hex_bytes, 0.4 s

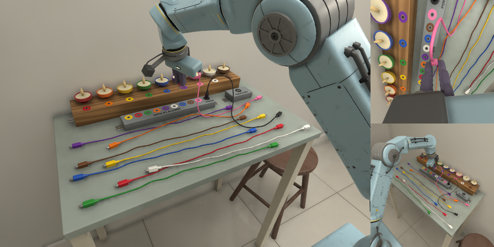R -12 310 641, 11 96 25, 77 8 -63, 11. Base. Camera 1244, 1 60 80, 100 -2 0

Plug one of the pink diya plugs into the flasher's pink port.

ACF84FA847E8C846A9FFF800800800
